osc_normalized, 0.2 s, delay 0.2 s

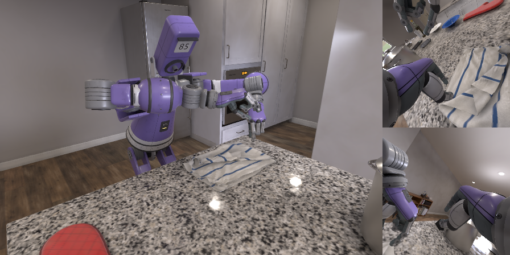R 571 41 244, 44 56 -70, 53 47 70, 13, tips 15 27 124, 15 67 125, 7 44 74, -10 40 66. L 511 130 113, 0 0 -100, -77 64 0, 14, tips 15 -26 124, 15 -67 125, 7 -44 74, -10 -40 66. Camera 1047 -598 476, -74 57 -34, 62 79 -2

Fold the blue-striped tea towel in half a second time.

[-0.182, -0.060, -0.210, -0.246, 0.197, -0.061, 0.71, 0.000, 0.000, 0.000, 0.000, 0.000, 0.000, 0.000, 0.000, 0.000, 0.000, 0.000, 0.000, 0.000, 0.000, 0.000, 0.000, 0.000, 0.000, 0.71, 0.000, 0.000, 0.000, 0.000, 0.000, 0.000, 0.000, 0.000, 0.000, 0.000, 0.000, 0.000]
